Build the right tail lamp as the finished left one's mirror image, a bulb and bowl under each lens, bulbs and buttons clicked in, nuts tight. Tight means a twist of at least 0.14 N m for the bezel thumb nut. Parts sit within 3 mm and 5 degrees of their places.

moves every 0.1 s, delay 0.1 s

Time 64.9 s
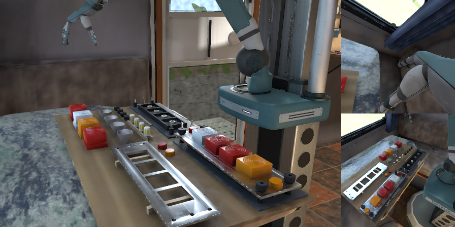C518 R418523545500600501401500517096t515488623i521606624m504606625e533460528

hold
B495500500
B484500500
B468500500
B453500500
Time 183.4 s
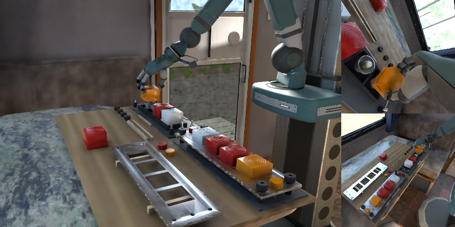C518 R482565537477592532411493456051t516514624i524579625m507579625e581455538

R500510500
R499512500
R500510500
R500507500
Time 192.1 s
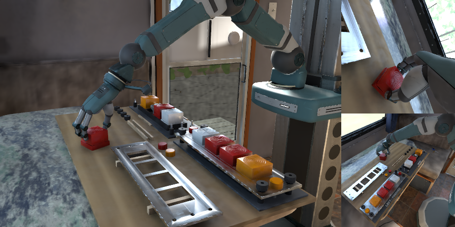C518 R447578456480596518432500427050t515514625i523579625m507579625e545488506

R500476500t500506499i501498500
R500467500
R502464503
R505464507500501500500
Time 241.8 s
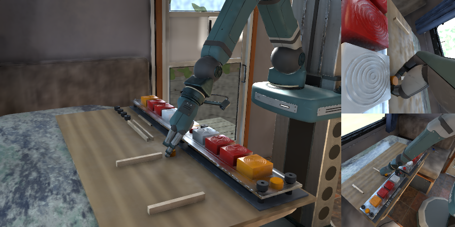C518 R501584439464592513466500406011t515528624i515564626m507544569e569469502

R500489500m500500497
R500479500
R500470500m500501498
R499467505500501500500
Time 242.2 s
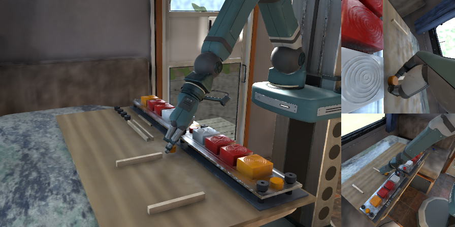C518 R501580439464592513466500406011t515528624i515564626m507544566e571467504

R496472518500503500500
R492481532500506500500
R490489542500507500500
R489494547500509500500
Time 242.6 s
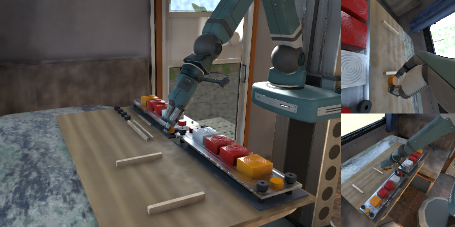C518 R499569446465592514462500407011t515528624i515564626m507545565e576462511

R488496550500510500500
R487498552501510500500
R486499555501511500500
R486500556501512500500
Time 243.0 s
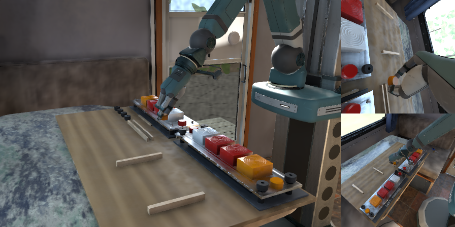C518 R495567463466592518452499412011t515528624i515564626m507545565e579458519

R486500557500512500500
R486500557500512500500
R486500558501513500500
R486500559501513500500
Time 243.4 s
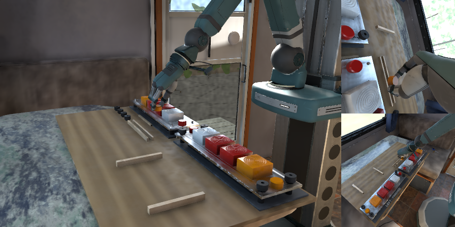C518 R490567488470592524436499423011t515528624i515564626m507545565e580457526

R485499559501513500500
R486500558501513500500
R486500557501513500500
R487501556500512500500
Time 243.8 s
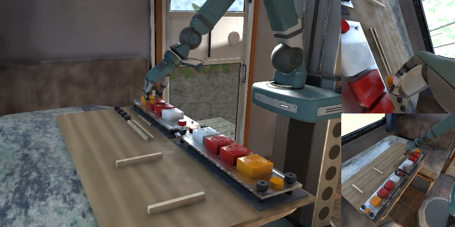C518 R484567510475593529423500436011t515528624i515564626m507545565e579456531

R487501554500512500500
R487502553501511500500
R488502552501511500500
R489504549500510500500
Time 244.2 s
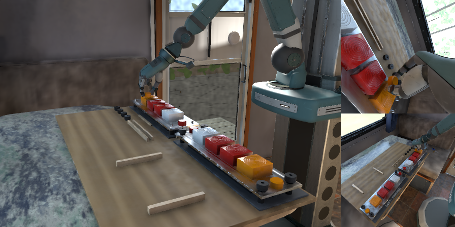C518 R479567532481593533414500450011t515528624i515564626m507545565e577457536

R489506546500510501500
R491509539501508501500
R495512526501505500500
R498512513
